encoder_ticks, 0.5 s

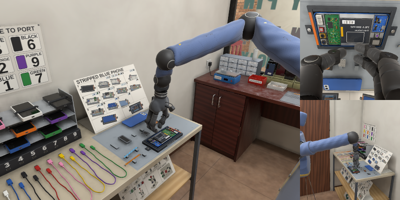R joints 111 25 -113 106 -70 9 76, 764 -62 55, 10 1 -99, -6 100 0, 17, tips 0 -20 175, 15 19 177, -15 20 177. Torso joints 570. Base. Camera 84 557 636, 69 -58 -42, -65 -76 -1
3315,2336,761,3255,1252,2147,2911,17,0,-20,175,15,19,177,-15,20,177,570,0,0,2048

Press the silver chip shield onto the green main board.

3303,2350,743,3233,1299,2013,2916,0,0,-8,172,15,8,174,-15,8,174,571,0,0,2048
